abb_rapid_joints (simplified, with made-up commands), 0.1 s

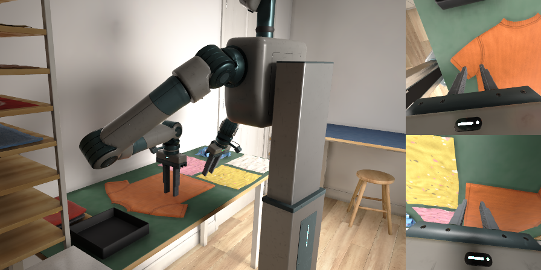R joints 60 22 -118 133 -160 95 -65, 376 -64 861, 42 5 -91, -11 99 0, 39. L joints 34 49 -77 137 43 -94 -1, 316 213 860, 0 0 -100, 99 11 0, 39. Torso joints 855. Base. Camera -621 980 1396, 68 -69 -24, -71 -71 2
T_ROB_R: MoveAbsJ [60.2,22.0,-118.2,133.3,-160.1,95.0,-64.7], v10, fine, tool0;
T_ROB_R: g_MoveTo 39.1;
T_ROB_L: MoveAbsJ [33.6,49.3,-77.2,137.4,42.8,-93.9,-1.4], v10, fine, tool0;
T_ROB_L: g_MoveTo 39.1;
Set_torso [855.2];
Set_base [0.0,0.0,0.0];

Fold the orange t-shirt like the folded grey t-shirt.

T_ROB_R: MoveAbsJ [58.3,21.9,-119.7,131.1,-162.7,93.6,-64.5], v100, fine, tool0;
T_ROB_L: MoveAbsJ [29.9,49.0,-79.5,137.7,37.4,-92.9,-0.1], v150, fine, tool0;
